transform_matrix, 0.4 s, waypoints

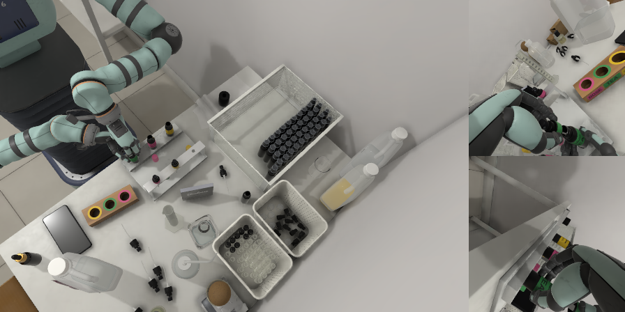R 497 77 46, 95 4 -31, -4 100 1, 18, tips 13 21 105, 20 52 105, 6 52 105. L 504 76 112, 0 3 -100, -100 -5 0, 14, tips 13 -24 105, 21 -50 105, 5 -51 105. Base. Camera 917 9 928, -23 32 -92, 66 74 9
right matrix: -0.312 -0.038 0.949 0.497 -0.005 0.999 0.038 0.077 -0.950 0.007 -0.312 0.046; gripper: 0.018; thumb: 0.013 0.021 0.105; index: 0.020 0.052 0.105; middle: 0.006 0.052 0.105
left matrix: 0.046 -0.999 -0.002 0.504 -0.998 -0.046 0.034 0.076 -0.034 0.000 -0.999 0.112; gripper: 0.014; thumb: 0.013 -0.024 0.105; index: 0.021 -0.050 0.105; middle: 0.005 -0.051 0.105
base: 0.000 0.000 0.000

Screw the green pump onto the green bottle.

right gripper: 0.004; thumb: 0.014 0.034 0.102; index: 0.019 0.047 0.104; middle: 0.005 0.047 0.104
left matrix: 0.046 -0.999 -0.011 0.504 -0.998 -0.046 0.051 0.072 -0.051 0.009 -0.999 0.104; gripper: 0.000; thumb: 0.014 -0.036 0.102; index: 0.019 -0.044 0.103; middle: 0.005 -0.047 0.103
